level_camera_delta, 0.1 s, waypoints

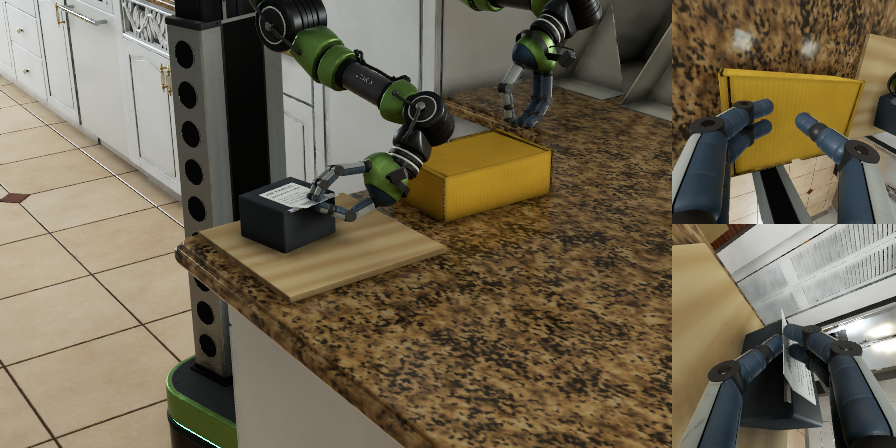R -39 634 1556, -90 15 -42, -27 -93 26, 0, tips 0 -7 146, 12 8 147, -12 11 148. L 315 576 1795, -26 92 -28, -79 -37 -49, 22, tips 0 20 145, 12 -19 147, -12 -19 147. Base. Camera 1651, -1 40 92, 100 2 0

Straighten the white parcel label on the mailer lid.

R500500500500499500500t500502500i500497500m500498499 L499500500500500500501t500499500i500500499m500499500 B500500500
